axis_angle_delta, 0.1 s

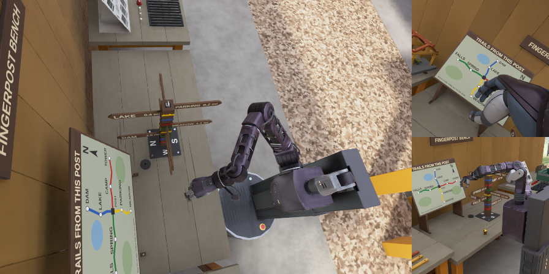R 555 -47 408, 29 19 -94, 95 3 30, 27, tips 13 20 105, 20 58 105, 5 59 106, -9 34 56, -18 33 50. Base. Camera 710 31 1303, -25 -32 -91, -96 19 20

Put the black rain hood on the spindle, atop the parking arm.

position: 1.8 -0.8 -5.3; rotation: -0.67 -0.69 -0.29 5.2; gripper: 2.7; thumb: 0.0 0.0 0.0; index: 0.0 0.1 0.0; middle: 0.0 0.0 0.0; ring: 0.0 0.0 0.0; little: 0.0 0.0 0.0
base: 0.0 0.0 0.0
